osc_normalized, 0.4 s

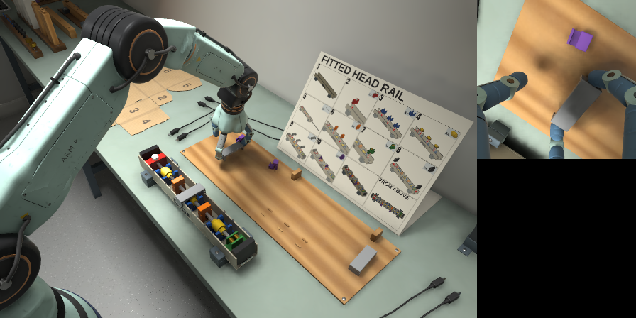R 593 73 42, 6 24 -97, -20 -95 -24, 79, tips 0 -45 147, 42 24 147, -42 25 147. Base. Camera -44 -484 752, 57 46 -67, 61 -79 -2

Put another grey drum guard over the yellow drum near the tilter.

[0.000, -0.001, 0.081, 0.000, 0.000, 0.000, 0.10, 0.000, 0.000, 0.000, -0.011, -0.004, -0.006, 0.009, -0.009, -0.005, 0.000, 0.000, 0.000]
